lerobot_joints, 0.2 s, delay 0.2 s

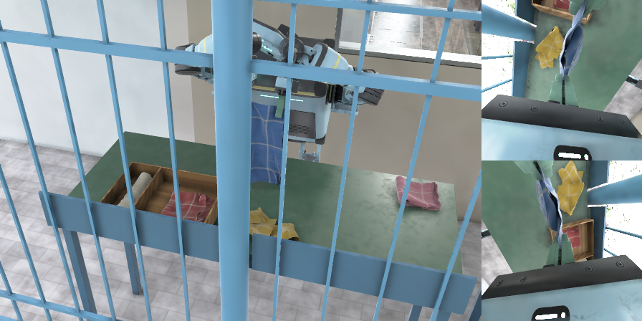R joints 154 16 -79 78 102 -103 -28, 529 -49 355, 32 8 -94, 94 6 33, 2. L joints 150 18 -74 82 99 -106 -19, 522 60 349, 32 -8 -94, -95 -7 -32, 2. Torso joints 341. Base. Camera 1933 330 1170, -79 -22 -58, -27 96 0
{"right_j1.pos": 153.9, "right_j2.pos": 16.3, "right_j3.pos": -78.9, "right_j4.pos": 78.4, "right_j5.pos": 102.0, "right_j6.pos": -102.7, "right_j7.pos": -28.3, "right_grip.pos": 2, "left_j1.pos": 150.3, "left_j2.pos": 18.0, "left_j3.pos": -73.8, "left_j4.pos": 82.0, "left_j5.pos": 98.8, "left_j6.pos": -106.2, "left_j7.pos": -19.0, "left_grip.pos": 2, "t1.pos": 340.9, "forward.pos": 0.0, "left.pos": 0.0, "turn_left.pos": 0.0}

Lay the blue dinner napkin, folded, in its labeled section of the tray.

{"right_j1.pos": 155.1, "right_j2.pos": 17.1, "right_j3.pos": -80.2, "right_j4.pos": 78.6, "right_j5.pos": 102.1, "right_j6.pos": -101.9, "right_j7.pos": -26.0, "right_grip.pos": 0, "left_j1.pos": 150.5, "left_j2.pos": 16.5, "left_j3.pos": -73.8, "left_j4.pos": 79.3, "left_j5.pos": 97.8, "left_j6.pos": -105.8, "left_j7.pos": -23.6, "left_grip.pos": 0, "t1.pos": 341.3, "forward.pos": 0.0, "left.pos": -0.1, "turn_left.pos": 0.0}
